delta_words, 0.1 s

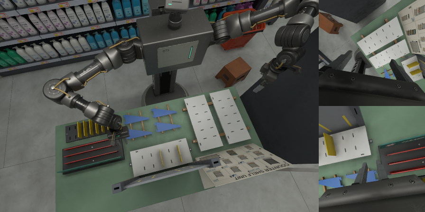R -224 964 138, 9 92 -39, -97 0 -24, 26. L 516 731 417, 0 100 0, -52 0 -85, 110. Base. Camera 1109, -1 93 36, 100 1 0

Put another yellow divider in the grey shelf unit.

R left 53 away 17 tipaway 0 open 1 L down 1 B500500500
